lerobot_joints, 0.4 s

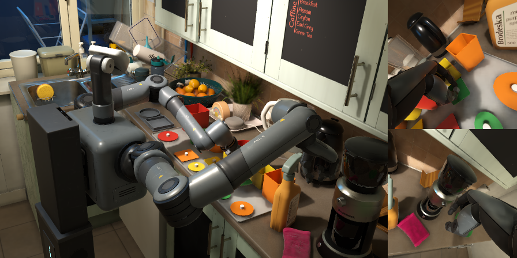R joints 102 132 -80 99 -89 81 -158, 402 -551 1215, 0 0 -100, 82 -57 0, 8, tips 17 29 123, 25 63 125, 6 44 75, -13 41 66. L joints 94 25 -88 104 54 -71 91, 515 -174 974, 0 0 -100, -95 30 0, 1, tips 15 -35 123, 25 -59 124, 6 -45 63, -13 -42 57. Torso joints 636. Base. Camera -444 -1088 1826, 55 70 -45, 80 -60 4
{"right_j1.pos": 102.3, "right_j2.pos": 132.5, "right_j3.pos": -80.2, "right_j4.pos": 98.8, "right_j5.pos": -88.6, "right_j6.pos": 81.4, "right_j7.pos": -157.6, "right_grip.pos": 8, "right_thumb_x.pos": 17.1, "right_thumb_y.pos": 29.2, "right_thumb_z.pos": 123.3, "right_index_x.pos": 25.0, "right_index_y.pos": 63.3, "right_index_z.pos": 124.6, "right_middle_x.pos": 5.6, "right_middle_y.pos": 43.5, "right_middle_z.pos": 74.6, "right_ring_x.pos": -13.2, "right_ring_y.pos": 40.7, "right_ring_z.pos": 66.4, "left_j1.pos": 93.7, "left_j2.pos": 25.0, "left_j3.pos": -88.0, "left_j4.pos": 103.8, "left_j5.pos": 53.6, "left_j6.pos": -70.9, "left_j7.pos": 90.9, "left_grip.pos": 1, "left_thumb_x.pos": 15.4, "left_thumb_y.pos": -35.1, "left_thumb_z.pos": 122.7, "left_index_x.pos": 24.6, "left_index_y.pos": -59.1, "left_index_z.pos": 124.1, "left_middle_x.pos": 5.6, "left_middle_y.pos": -45.3, "left_middle_z.pos": 63.1, "left_ring_x.pos": -13.5, "left_ring_y.pos": -42.2, "left_ring_z.pos": 56.6, "t1.pos": 635.8, "forward.pos": 0.0, "left.pos": 0.0, "turn_left.pos": 0.0}

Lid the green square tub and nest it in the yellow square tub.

{"right_j1.pos": 102.3, "right_j2.pos": 132.4, "right_j3.pos": -80.1, "right_j4.pos": 98.8, "right_j5.pos": -88.6, "right_j6.pos": 81.5, "right_j7.pos": -157.5, "right_grip.pos": 8, "right_thumb_x.pos": 17.2, "right_thumb_y.pos": 29.1, "right_thumb_z.pos": 123.3, "right_index_x.pos": 24.9, "right_index_y.pos": 63.0, "right_index_z.pos": 124.6, "right_middle_x.pos": 5.6, "right_middle_y.pos": 44.1, "right_middle_z.pos": 74.1, "right_ring_x.pos": -13.2, "right_ring_y.pos": 40.7, "right_ring_z.pos": 65.8, "left_j1.pos": 98.4, "left_j2.pos": 33.2, "left_j3.pos": -81.4, "left_j4.pos": 109.2, "left_j5.pos": 62.5, "left_j6.pos": -74.5, "left_j7.pos": 85.6, "left_grip.pos": 1, "left_thumb_x.pos": 18.3, "left_thumb_y.pos": -39.3, "left_thumb_z.pos": 122.0, "left_index_x.pos": 24.6, "left_index_y.pos": -55.1, "left_index_z.pos": 123.1, "left_middle_x.pos": 5.6, "left_middle_y.pos": -44.3, "left_middle_z.pos": 65.1, "left_ring_x.pos": -13.5, "left_ring_y.pos": -42.6, "left_ring_z.pos": 57.6, "t1.pos": 635.2, "forward.pos": 0.0, "left.pos": 0.0, "turn_left.pos": 0.0}
